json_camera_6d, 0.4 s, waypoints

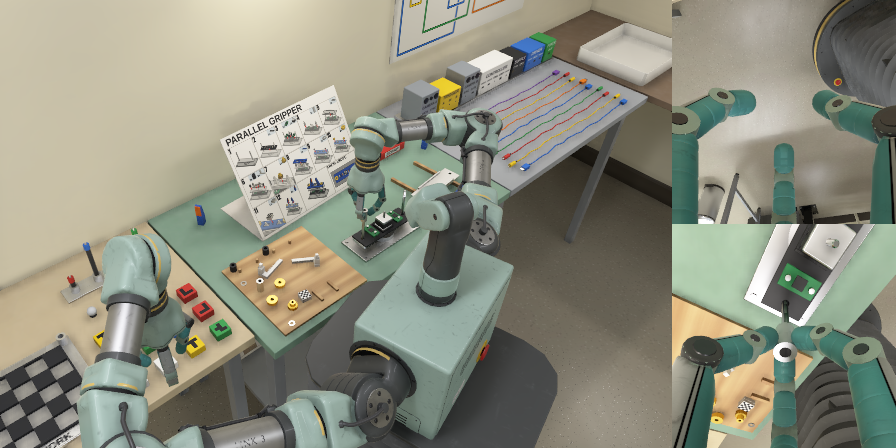R 73 -33 1515, -2 73 68, 65 52 -55, 12, tips 0 -14 146, 12 8 146, -12 8 146. L -284 229 971, -3 74 67, 55 -55 63, 50, tips 0 33 147, 29 -16 147, -29 -17 146. Base. Camera 1130, 3 -74 -67
{"right": {"position": [0.073, -0.033, 1.515], "rotation": [0.757, -0.435, 0.487, 0.653, 0.524, -0.547], "gripper": 0.012, "thumb": [0.000, -0.014, 0.146], "index": [0.012, 0.008, 0.146], "middle": [-0.012, 0.008, 0.146]}, "left": {"position": [-0.284, 0.229, 0.971], "rotation": [-0.837, -0.384, 0.389, 0.547, -0.554, 0.628], "gripper": 0.050, "thumb": [0.000, 0.033, 0.147], "index": [0.029, -0.016, 0.147], "middle": [-0.029, -0.017, 0.146]}, "base": [0.000, 0.000, 0.000]}

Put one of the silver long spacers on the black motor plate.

{"right": {"position": [0.073, -0.030, 1.519], "rotation": [0.757, -0.435, 0.487, 0.653, 0.525, -0.546], "gripper": 0.000, "thumb": [0.000, -0.007, 0.142], "index": [0.003, 0.002, 0.140], "middle": [-0.002, 0.003, 0.140]}, "left": {"position": [-0.284, 0.229, 0.971], "rotation": [-0.837, -0.384, 0.389, 0.547, -0.554, 0.628], "gripper": 0.051, "thumb": [0.000, 0.033, 0.147], "index": [0.029, -0.016, 0.147], "middle": [-0.029, -0.017, 0.146]}, "base": [0.000, 0.000, 0.000]}
